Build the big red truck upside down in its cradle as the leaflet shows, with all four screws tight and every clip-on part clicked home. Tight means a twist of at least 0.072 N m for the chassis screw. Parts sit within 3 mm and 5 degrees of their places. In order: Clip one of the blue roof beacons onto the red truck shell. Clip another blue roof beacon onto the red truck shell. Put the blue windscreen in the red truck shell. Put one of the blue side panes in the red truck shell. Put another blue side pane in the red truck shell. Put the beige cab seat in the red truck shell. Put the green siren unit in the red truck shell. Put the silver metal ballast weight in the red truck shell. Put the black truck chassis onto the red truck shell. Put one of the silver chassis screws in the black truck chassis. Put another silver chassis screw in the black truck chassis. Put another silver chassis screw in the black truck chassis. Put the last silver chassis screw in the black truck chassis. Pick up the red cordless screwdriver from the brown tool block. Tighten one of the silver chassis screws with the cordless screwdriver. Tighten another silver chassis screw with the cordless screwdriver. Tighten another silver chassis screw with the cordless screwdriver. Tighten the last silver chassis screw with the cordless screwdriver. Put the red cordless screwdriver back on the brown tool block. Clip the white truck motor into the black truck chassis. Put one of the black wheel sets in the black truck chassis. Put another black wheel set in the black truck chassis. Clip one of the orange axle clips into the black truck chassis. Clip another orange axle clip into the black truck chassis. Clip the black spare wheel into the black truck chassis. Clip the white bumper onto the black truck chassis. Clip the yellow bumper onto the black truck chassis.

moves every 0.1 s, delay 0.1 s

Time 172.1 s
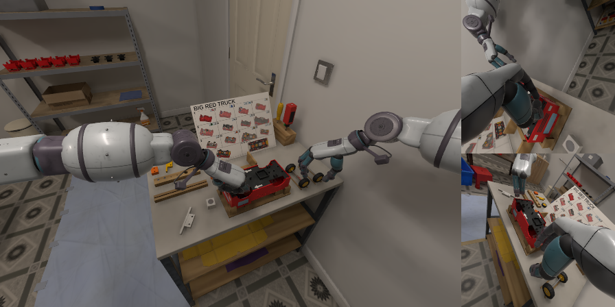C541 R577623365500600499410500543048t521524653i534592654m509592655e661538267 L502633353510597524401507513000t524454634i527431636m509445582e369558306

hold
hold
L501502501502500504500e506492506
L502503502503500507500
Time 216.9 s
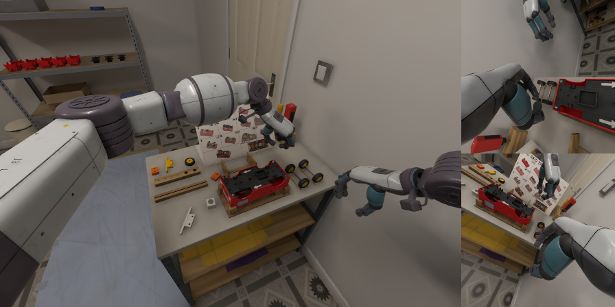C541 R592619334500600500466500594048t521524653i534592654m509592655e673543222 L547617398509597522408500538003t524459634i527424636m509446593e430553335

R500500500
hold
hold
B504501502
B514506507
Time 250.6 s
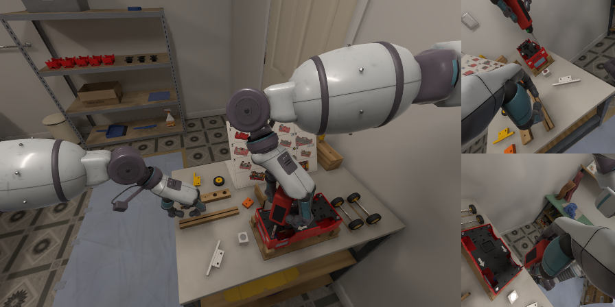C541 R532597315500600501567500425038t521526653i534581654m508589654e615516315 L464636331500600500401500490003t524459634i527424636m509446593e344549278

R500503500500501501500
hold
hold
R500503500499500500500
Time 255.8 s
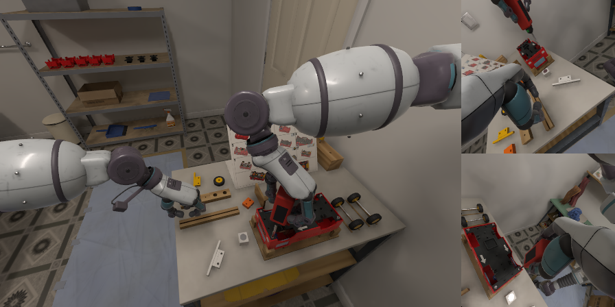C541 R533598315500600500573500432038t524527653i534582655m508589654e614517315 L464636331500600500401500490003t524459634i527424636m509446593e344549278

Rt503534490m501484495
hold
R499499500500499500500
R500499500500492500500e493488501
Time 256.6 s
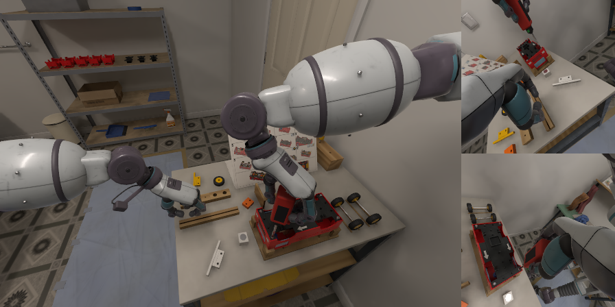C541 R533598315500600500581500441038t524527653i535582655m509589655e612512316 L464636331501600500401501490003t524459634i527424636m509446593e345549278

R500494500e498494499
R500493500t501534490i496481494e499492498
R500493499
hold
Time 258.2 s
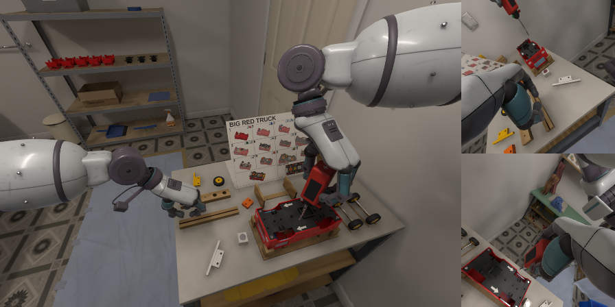C541 R556582322500600501535501406038t522527653i533582655m509589655e637508294 L464637331501600500401501490003t524459634i527424636m509446593e344548278

R544500511500533500500e536512462
R544501512500532500500e533515463
R544504512500531500500e529516465
R541509511500529500500e525515467
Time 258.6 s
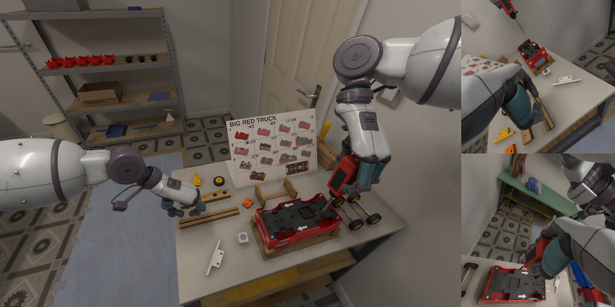C541 R574583327499600500488500401038t522527653i533582655m509589655e651514279 L464636331501600500401500490003t524459634i527424636m509446593e344548278

R536510510500527500500e520512471
R527514507500520499500
R517513505501513499500
R508512502501506500500
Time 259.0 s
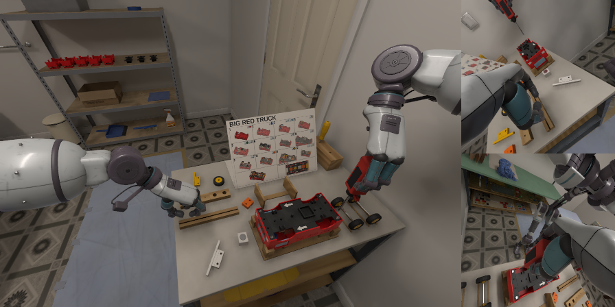C541 R586588330500600500459500409038t522527653i533582655m509589655e657519270 L464636331500600500401500490003t524459634i527424636m509446593e344548278

R503510501t500533490i498482494
R500508500
R500506500
R500504500
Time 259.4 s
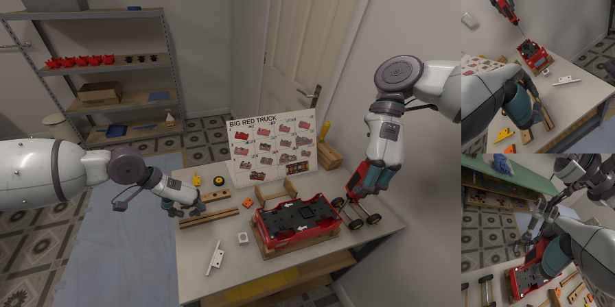C541 R587592330500600501457500410038t520527653i534581655m509590655e658521269 L464636331500600500401500490003t524459634i527424636m509446593e344548278

R500502500
hold
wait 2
R500500499
R501501498500501500500
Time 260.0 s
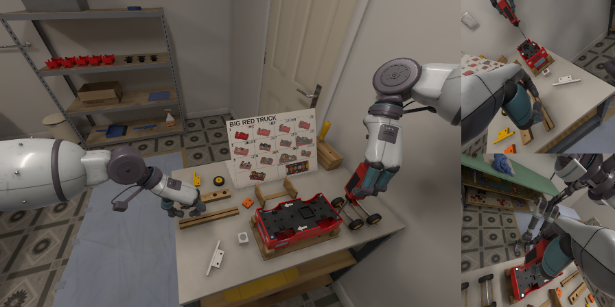C541 R587593331500600501457501410038t520527653i534581655m509590655e658521269 L464636331500600500401500490003t524459634i527424636m509446593e344548278

R502502498
R503502498t503533490
R502503498
hold
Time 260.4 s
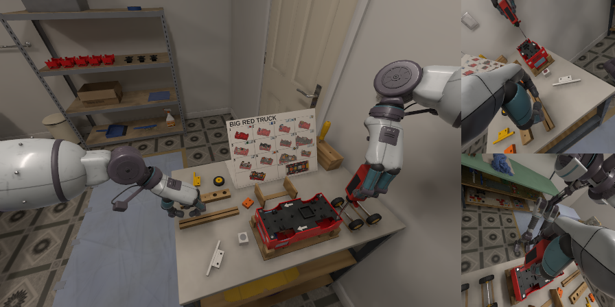C541 R588594330500600501456500410038t520527653i534581655m509590655e659522268 L464636331500600500401500490003t524459634i527424636m509446593e344548278

R499502499
R499502500e499497501
R500503500
R500502500
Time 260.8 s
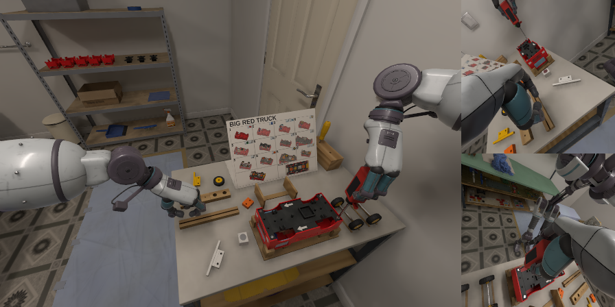C541 R588596330500600501456501410038t520527653i534581655m509590655e659522268 L464636331500600500401500490003t524459634i527424636m509446593e344548278

R500503499
R500499500t504534490
hold
hold
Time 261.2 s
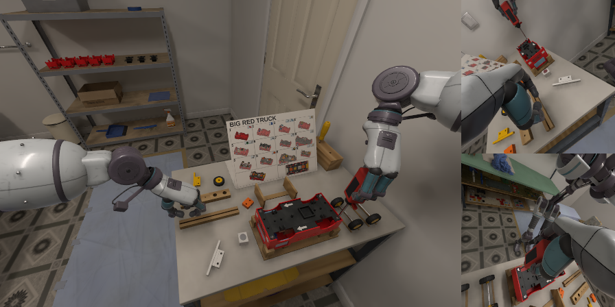C541 R588597330500600501456501410038t520527653i534581655m509590655e659522269 L464637331500600500401500490003t524459634i527424636m509446593e344548278

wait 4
R500501500
R500502500
R500503500
R500504500500501500500
hold
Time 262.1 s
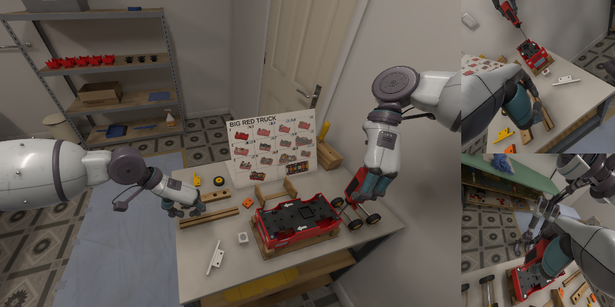C541 R588597330500600501456501410038t521527653i534581655m509590655e659522269 L464637331501600500401500490003t524459634i527424636m509446593e345548278

hold
R501504500499501500500
Rt505534490
R500504500500501500500
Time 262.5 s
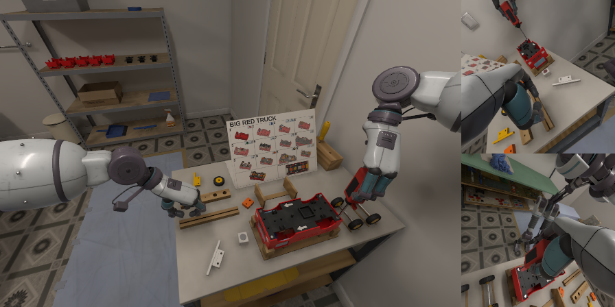C541 R588597330500600501455501411038t521527653i534581655m509590655e659522269 L464637331501600500401500490003t524459634i527424636m509446593e344548278

hold
R501504500500501500500
hold
hold
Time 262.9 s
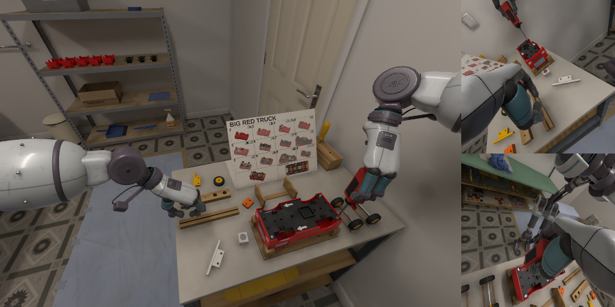C541 R588597330500600501454501411038t522527653i534581655m509589655e659523268 L464637331501600500401500490003t524459634i527424636m509446593e345548278

R500504500499501500500
hold
R501504500500501500500
hold
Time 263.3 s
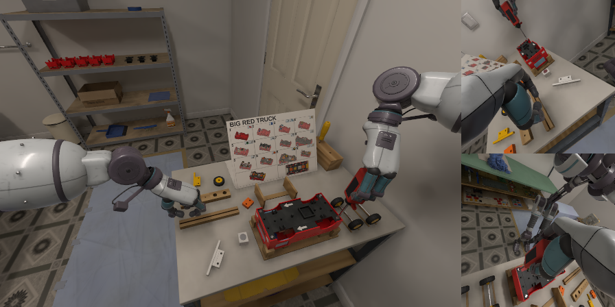C541 R588597330500600501453501412038t522527653i534581655m509589655e659523268 L464637331501600500401500490003t524459634i527424636m509446593e345548278

R501504500500501501500
hold
R500504500499501500500
hold
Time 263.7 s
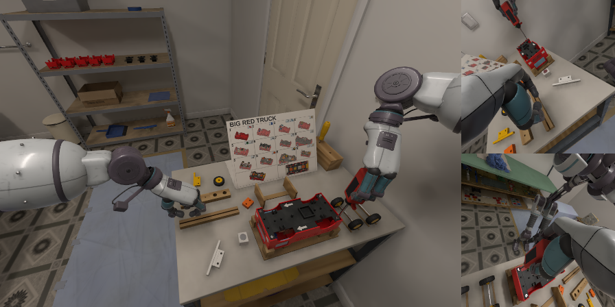C541 R588597330500600501452501412038t522527653i534581655m509589655e659523268 L464637331500600500401500490003t524459634i527424636m509446593e344548278

R500504500500501500500
R501504500
R501504500500501500500
hold
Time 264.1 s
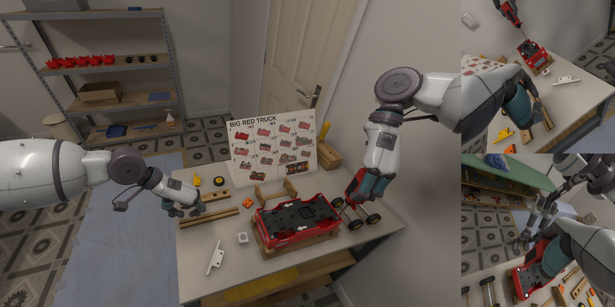C541 R588597330500600501451501413038t522527653i534581655m509589655e660523268 L464637331501600500401501490003t524459634i527424636m509446593e344548278

R501504501499501500500
hold
R500504500500501501500
hold
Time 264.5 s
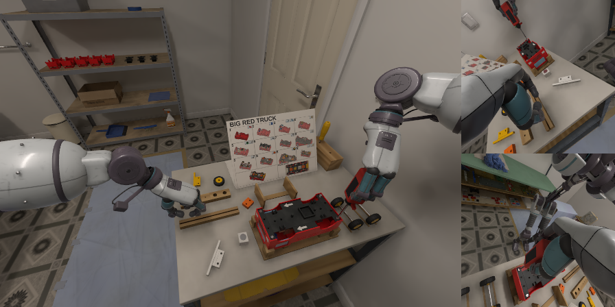C541 R588597330500600501451501413038t522527653i534581655m509589655e660523267 L464637331501600500401500490003t524459634i527424636m509446593e345548278

R501504500500501500500
hold
R501504500
hold
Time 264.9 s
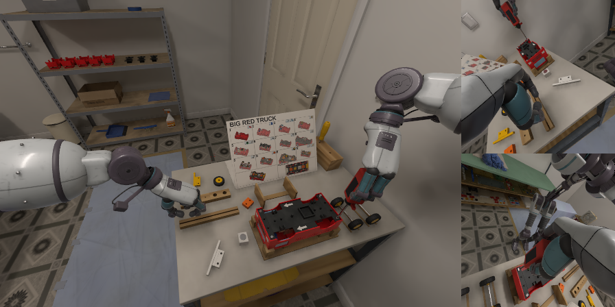C541 R588598330500600501450501414038t522527653i534581655m509589655e660523267 L464637331501600500401500490003t524459634i527424636m509446593e344548278

hold
hold
hold
hold
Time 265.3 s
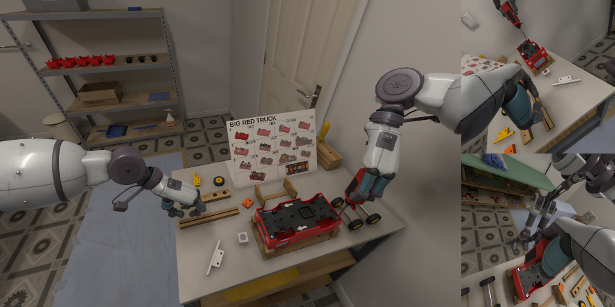C541 R588598330500600501450501414038t522527653i534581655m509589655e660523267 L464637331501600500401500490003t524459634i527424636m509446593e344548278

hold
R500504500
hold
R501504500499501500500
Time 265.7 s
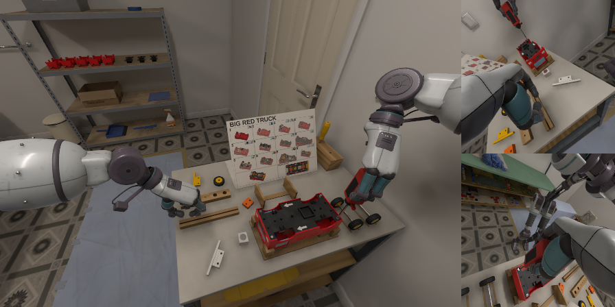C541 R588598330500600501450501414038t522527653i534581655m509589655e660523267 L464637331501600500401500490003t524459634i527424636m509446593e344548278

R501505500
R501505500500501500500
hold
R501504500
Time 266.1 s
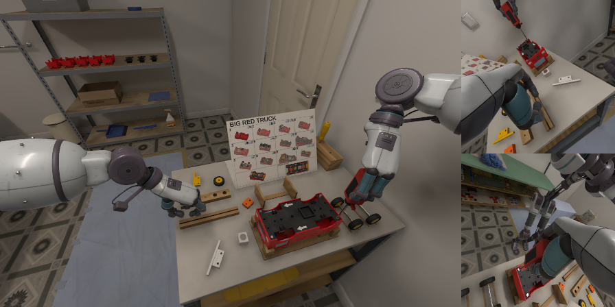C541 R588598330500600501449501414038t522527653i534581655m509589655e660524267 L464637331501600500401501490003t524459634i527424636m509446593e345548278

R501504500499501500500
hold
R501504500500501500500
R500505500500501500500
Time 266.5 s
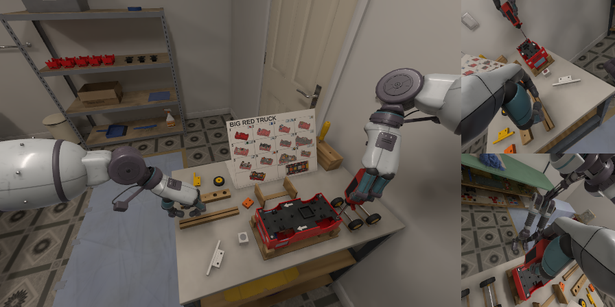C541 R588598330500600501448501415038t522527653i534581655m509589655e660524267 L464637331501600500401500490003t524459634i527424636m509446593e344548278

hold
R501504500500501501500
hold
R501504501499501500500
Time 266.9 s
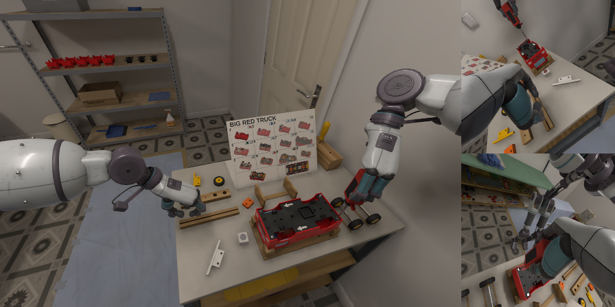C541 R588598330500600501447501415038t521527653i534581655m509589655e661524266 L464637331501600500401501490003t524459634i527424636m509446593e345548278

R500504501499501500500
hold
R500499501500500500500
hold
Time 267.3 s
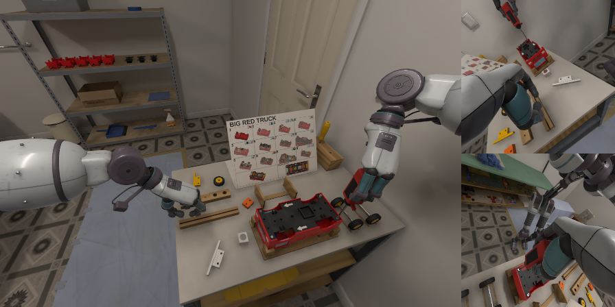C541 R588598330500600501448501415038t514527652i534580654m510591655e660524267 L464637331500600500401500490003t524459634i527424636m509446593e344548278

R500500500t513533490m498480493
Rt516533491
Rt518534491i497485496
Rt519534490
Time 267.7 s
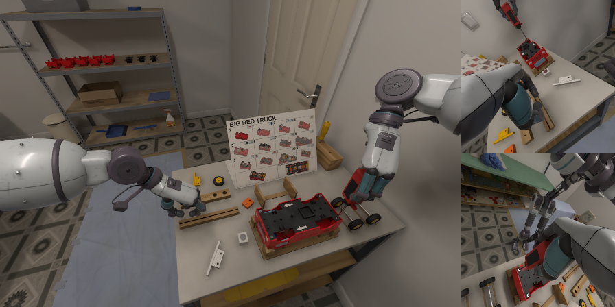C541 R588598330500600501449500414038t514527652i534580654m510591655e660524267 L464636331500600500401500490003t524459634i527424636m509446593e344548278

hold
hold
Rt510535490i496482494m499483494
hold
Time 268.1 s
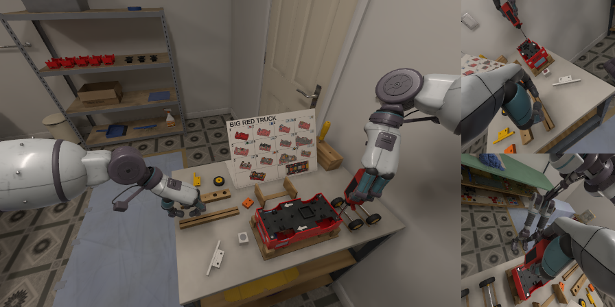C541 R588598330500600501448501415038t521526653i534581655m509590655e660524267 L464637331500600500401500490003t524459634i527424636m509446593e344548278

R501500500500496500500
R501500500500490500500
R500500500500487500500
R500500500500486500500
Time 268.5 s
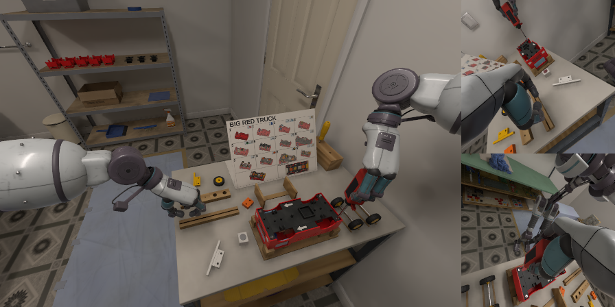C541 R588598330500600501459500409038t525526653i533582655m508588654e659524269 L464637331500600500401500490003t524459634i527424636m509446593e344548278

R500500500500486500500e494495510
R501500499500487500500t502534490
R500500499500491499500
R500500500t499534490m501487495
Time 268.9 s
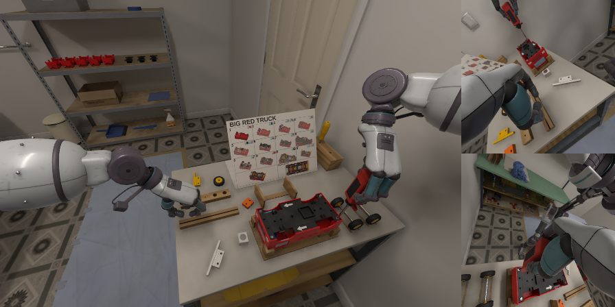C541 R589598330500600501476501403038t529526653i533582655m508587654e657522272 L464637331500600500401500490003t524459634i527424636m509446593e344548278

R500498500
R500495500t498534490
R500493500
R500493500t498534490
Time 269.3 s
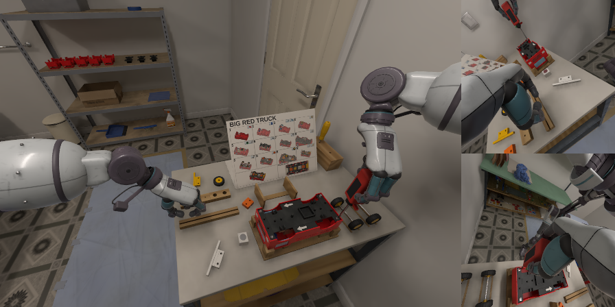C541 R588597330500600501476501403038t527527653i533582655m509587654e657522272 L464637331500600500401500490003t524459634i527424636m509446593e344548278

R500495500
hold
Rt499534490i498481494
hold
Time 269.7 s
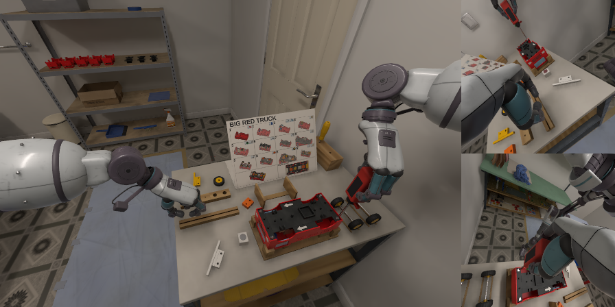C541 R589596330500600501476501403038t525527653i533582655m509588654e657522272 L464637331500600500401500490003t524459634i527424636m509446593e344548278

R500498500
R500491499
R499482501t500533490m500484495
R496476512500505500500e495489506
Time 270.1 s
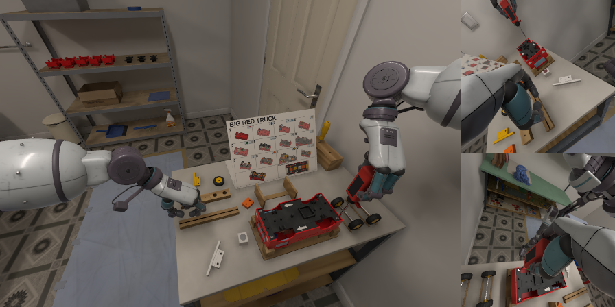C541 R588592330500600501476501403038t523527653i534582655m509589654e657521272 L464637331500600500401500490003t524459634i527424636m509446593e344548278

R492475526499511500500e490486513
R489483539499517500500e485489521
R488494546499520500500e483494525
R490506541500518500500e485501523
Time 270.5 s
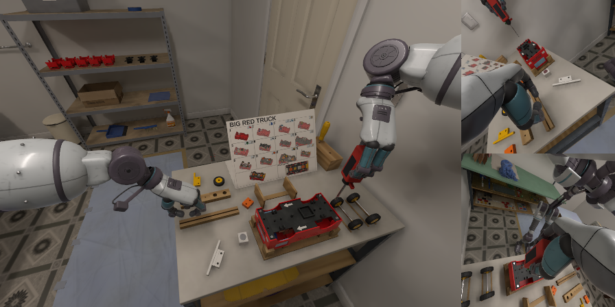C541 R584586344500600499456499410038t522527653i534582655m509589655e651517280 L464637331500600500401500490003t524459634i527424636m509446593e345549278

R493510530501513501500e490504516
R496512516501507501500e494504510
R498512506501503500500e498504504
R500511501e500503501
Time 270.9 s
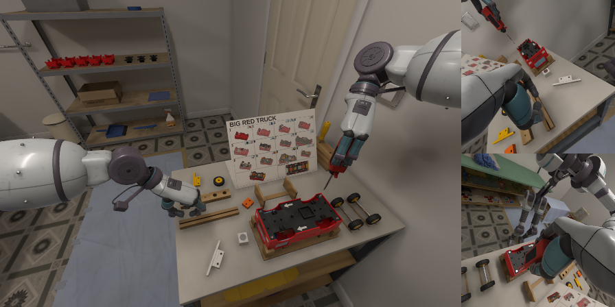C541 R582590353500600499445499416038t522527653i534582655m509589655e647518285 L464637331500600500401500490003t524459634i527424636m509446593e344548278

R500507500
R500505500
R500503500
R500501500
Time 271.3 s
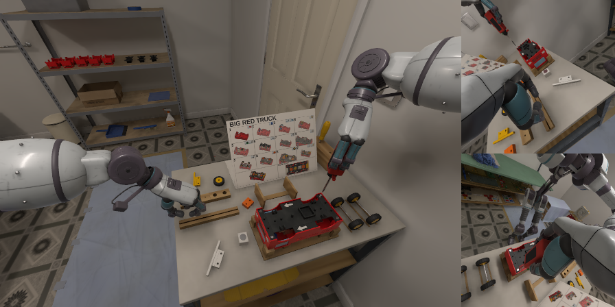C541 R582593353500600499445499416038t522527653i534582655m509589655e648519285 L464636331500600500401500490003t524459634i527424636m509446593e344548278

hold
hold
R500499499
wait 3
R499500499t500533490
R499501499
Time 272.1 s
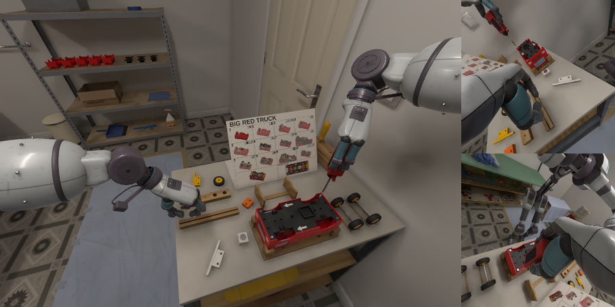C541 R582593353500600499445499416038t522527653i534582655m509589655e648519285 L464636331500600500401500490003t524459634i527424636m509446593e344548278

R499502498
R498502498
R499502499
R499502500
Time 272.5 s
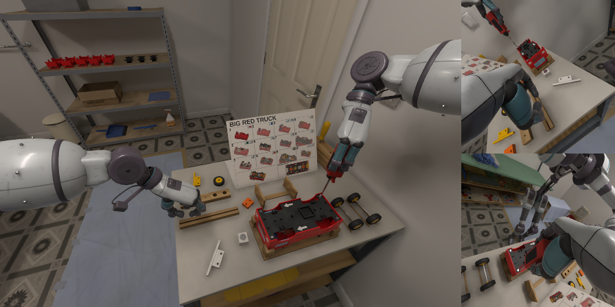C541 R581594352500600499445499416038t520527653i534582655m509590655e648520285 L464636331500600500401500490003t524459634i527424636m509446593e344548278

R500502500
R500502500
R500502499
R500502499
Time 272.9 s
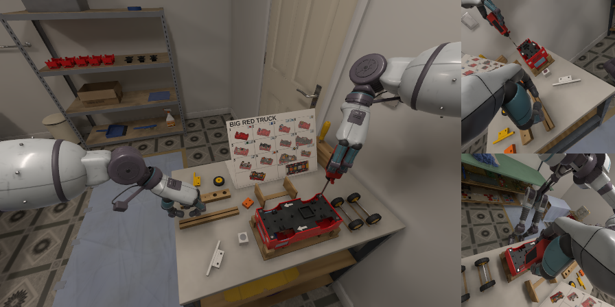C541 R582596352500600499445499416038t520527653i534582655m509590655e648520285 L464636331500600500401500490003t524459634i527424636m509446593e344548278

R500502500
R500503500t503533490
R500499500
hold
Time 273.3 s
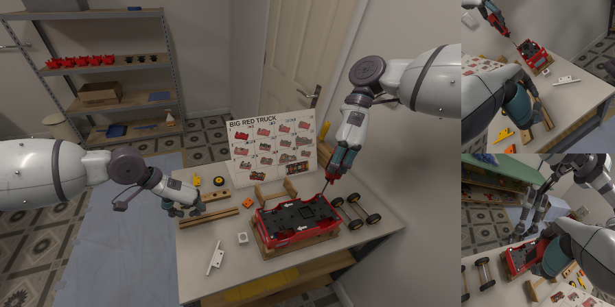C541 R582596352500600500445500416038t520527653i534582655m509590655e648521286 L464637331500600500401500490003t524459634i527424636m509446593e344548278

hold
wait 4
R499501500500501500500
R500503500
R500504499
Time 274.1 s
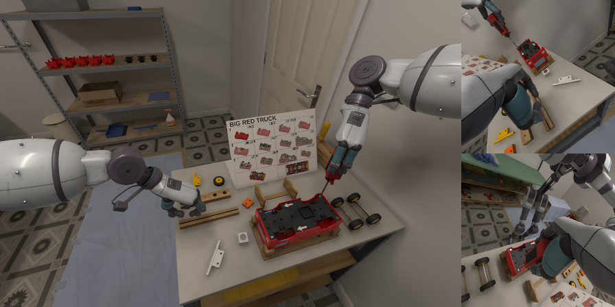C541 R581597352500600500444500417038t520527653i534582655m509590655e648521285 L464636331500600500401500490003t524459634i527424636m509446593e344548278

R500505500t504533490
R500505500500501500500
R501504500
hold
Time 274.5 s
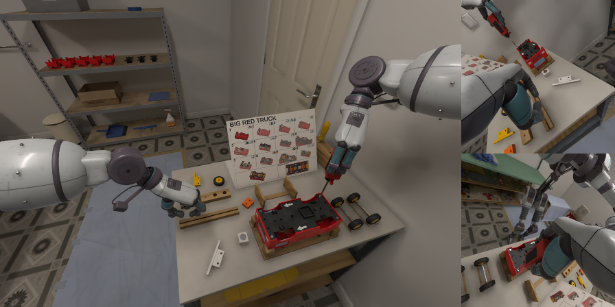C541 R581597352500600500444500417038t520527653i534582655m509590655e649521285 L464637331501600500401501490003t524459634i527424636m509446593e345548278

R501505500499501500500
hold
R501504501500501500500
hold
